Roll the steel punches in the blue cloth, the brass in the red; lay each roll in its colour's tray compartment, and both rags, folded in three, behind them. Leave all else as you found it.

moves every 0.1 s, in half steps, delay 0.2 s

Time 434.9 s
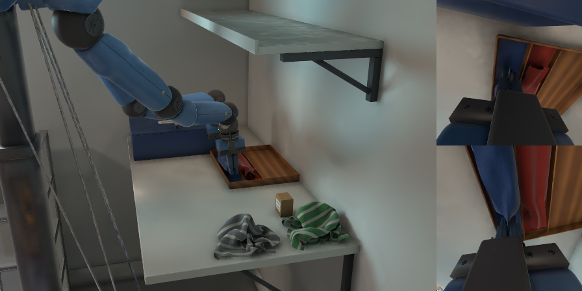C521 R514673629510599502597490521008e462587568 L504673674510600502597490521007e427608637

R498510499 L498510499
R500510500 L500510500
R500508500 L500508500
R500506500 L498508499
R501506498 L498508499
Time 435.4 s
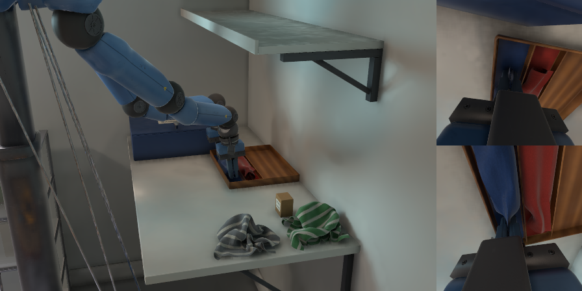C521 R514676630510599502597490521008e464584571 L504676674510600502597490521007e427607637

R501506498 L498506499
hold
hold
hold
R498500499500500500510 L500502500500500500510
hold
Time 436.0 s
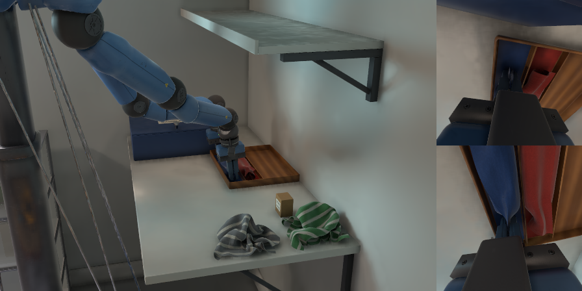C521 R514678629510599502597490521008e465582572 L504677674510599502597490521007e427607637

R500498500500500500509
L498500499
hold
hold
hold
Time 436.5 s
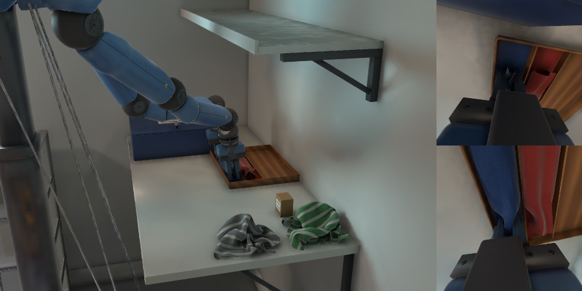C521 R514677629510599502597490521017e464583571 L504678674510599502597490521017e427608637

L500498500
R500500500500500500509 L500498500500500500509
R500498500
hold
L500498500
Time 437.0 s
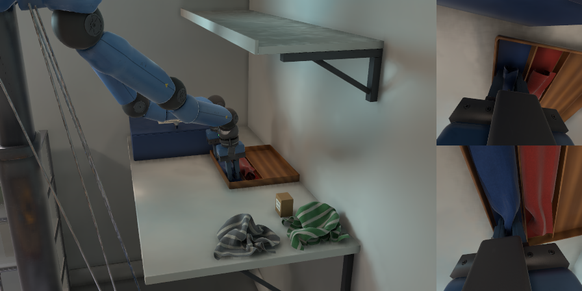C521 R514677629510599502597490521017e464583572 L504677674510599502597490521026e427608637

hold
hold
hold
hold
hold
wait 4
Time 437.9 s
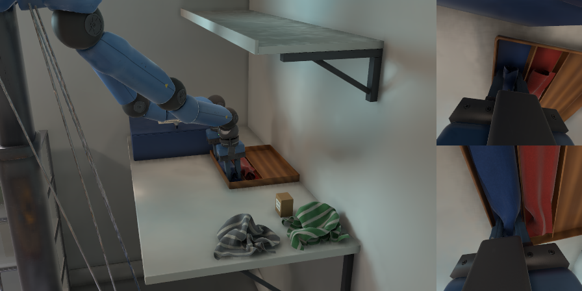C521 R514677629510599502597490521026e464583571 L504677674510599502597490521026e427608637

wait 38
R498496499 L500496500
R498492499 L500492500
R498488499 L498486499
R498480499 L497480498
R496474500 L496474500
R496468500 L496468500
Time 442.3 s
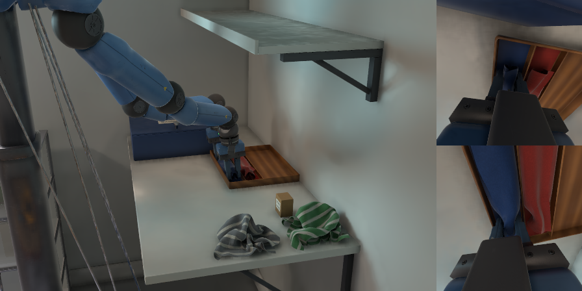C521 R514675629510599502597490521026e462587569 L504675674510599502597490521026e427608636

R496466500 L496466500
R497466498 L496466500
R497466498 L496466500
R497472498 L498470499
R497478501 L498476499
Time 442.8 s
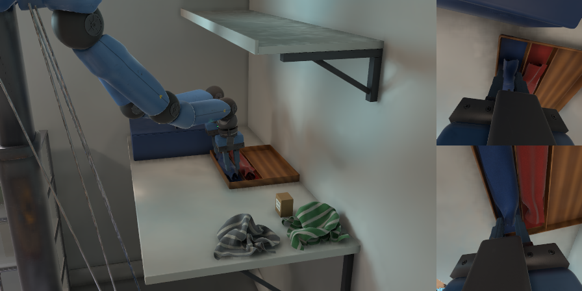C521 R513666629510599502597490521026e459592565 L503666674510599502597490521026e425609636

R497486501 L498484499
R498494499
hold
hold
B501495500
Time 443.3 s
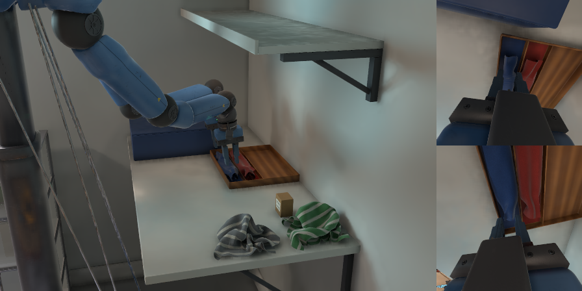C521 R512662629510599502597490521026e458593564 L502662673510599502597490521026e425609636

B504484500
B509469500
B513457500
B514453499
B513458499
B509469499
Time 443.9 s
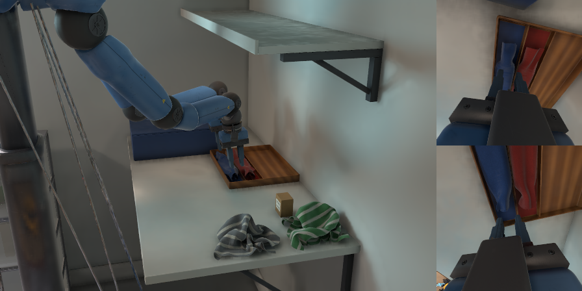C521 R522662614510599502597490521026e468593550 L512662659510599501597490521026e435609621

R494498510 B504486500
hold
hold
hold
hold
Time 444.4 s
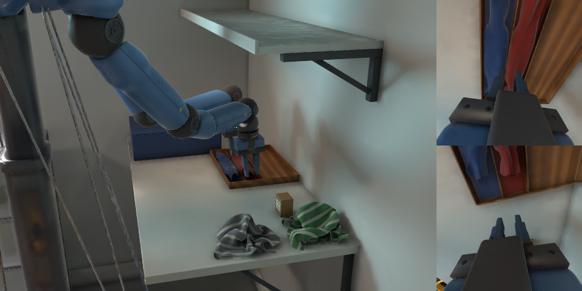C521 R526662607510599502597490521026e473593542 L516662652510599502597490521026e440609614

hold
hold
hold
hold
hold
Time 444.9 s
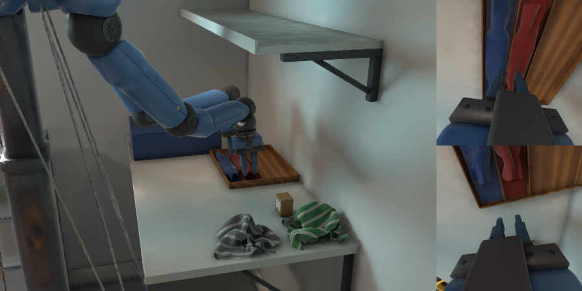C521 R527662606510599502597490521026e473593542 L517662650510600502597490521026e440609614

R498492480 L500494481
R501484453 L503490454
R500480436501500503500 L504486437501500503500
R500478429 L504484429
R500482425499500502500 L505486425499500502500
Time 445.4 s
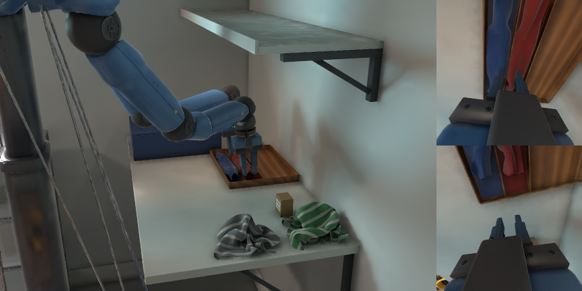C521 R526659599509600502597490521026e470599536 L517660643509600502597491521026e439610611

R502488421498500503500 L505492421499500502500
R505494416 L507496417499500502500
R510498409498500503500 L509500411498500503500
R510500405 L509502402
R511500403499500502500 L511500400501500503500
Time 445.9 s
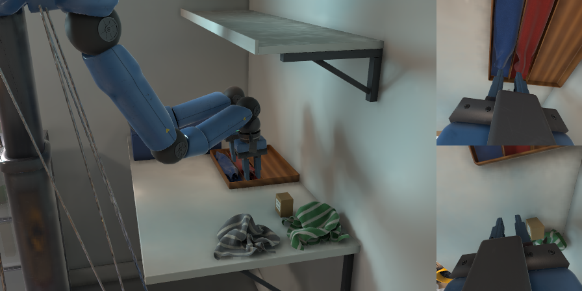C521 R527656579507600502597492521026e466608521 L519658624508600501597492521026e438611603

R511502400499500502500 L511500400501500503500
R511500400498500503500 L511500400498500503500
R512500401498500503500 L508500401
R514500402498500503500 L509500402499500502500
R513502404 L511502403499500502500
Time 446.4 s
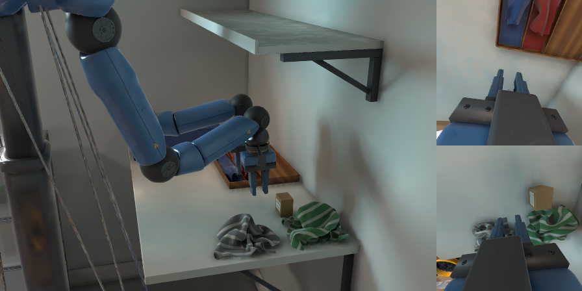C521 R531656549504600501598495521026e461613508 L522659593504600501598495521026e440611595

R512500406499500502500 L510502405498500503500
R511500410498500503500 L510500409
R511500415 L509500414499500502500
R509500421499500502500 L508500420499500502500
R508500427499500502500 L505500428499500502500
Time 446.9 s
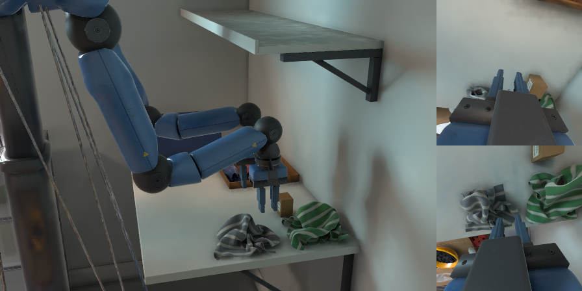C521 R534657526502600501598498521026e459615500 L524659570502600501598498521026e446607585

R507500436499500502500 L504500437499500502500
R507500443499500502497 L506500442499500502497
R507500455 L505502454
R505500465 L503500464
R503500480 L500500481
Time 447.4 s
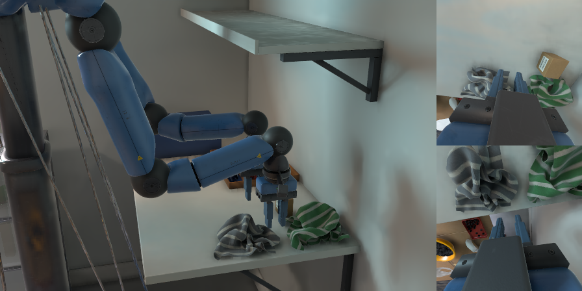C521 R536657508500600501598500521026e459615496 L526660551500600501598499521026e451603578

L501498494
R500498500
hold
hold
hold
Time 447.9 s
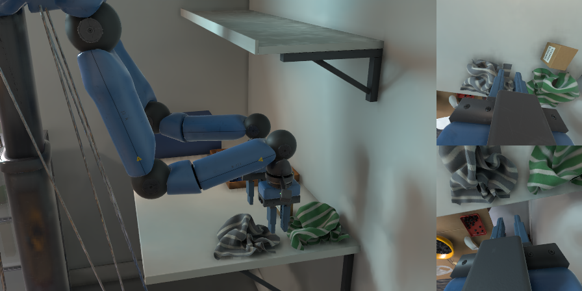C521 R537657504500600500598500522023e459615495 L527660548500600500598500521023e452602577

hold
hold
R500500496 L501512494499500502503
R502500489 L507524488499500502506
R504500486 L511532483
R504500486 L512534481500500500509
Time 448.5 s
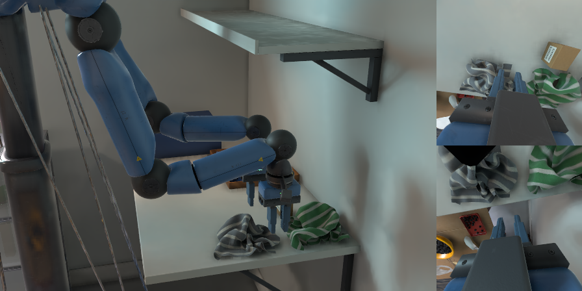C521 R537657503500600500598499521023e459615495 L527662547500600500598500521023e453601576

R501498487 L510536485
R502498489 L506536490499500502500
L501534494
L501532498
R498500499 L500528500
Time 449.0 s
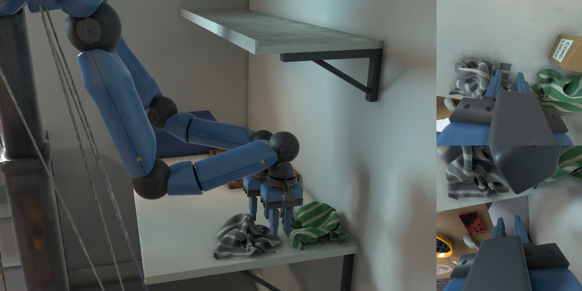C521 R538657500500600500598499521023e460615494 L530673543498600500598502521032e458597573

L499522502
L496514500
L492508497
L488504497
L488500497
